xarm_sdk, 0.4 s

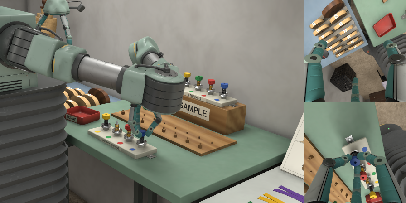R 346 -310 67, 0 0 -100, -60 80 0, 22, tips 0 -18 147, 19 3 146, -13 14 146. L 382 230 260, 0 0 -100, 0 -100 0, 142, tips 0 82 147, 71 -41 147, -71 -41 147. Base. Camera -494 -1268 559, 64 70 -30, 75 -66 4
right.set_servo_cartesian([346.1, -309.7, 67.3, -180.0, -0.2, -143.4])
right.set_gripper_position(130)
right.move_thumb(0.0, -18.3, 147.4)
right.move_index(18.5, 2.9, 145.9)
right.move_middle(-13.2, 14.3, 145.9)
left.set_servo_cartesian([382.2, 230.4, 260.2, -179.9, 0.2, 0.1])
left.set_gripper_position(850)
left.move_thumb(0.0, 82.0, 146.6)
left.move_index(71.1, -41.0, 146.5)
left.move_middle(-71.1, -41.0, 146.5)
base.move(0.0, 0.0, 0.0)

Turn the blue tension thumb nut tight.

right.set_servo_cartesian([365.1, -289.7, 94.5, -180.0, -0.2, -127.9])
right.set_gripper_position(202)
right.move_thumb(0.0, -25.3, 146.4)
right.move_index(21.8, 11.5, 146.4)
right.move_middle(-19.8, 13.6, 146.6)
left.set_servo_cartesian([381.9, 230.3, 260.4, -180.0, 0.1, 0.1])
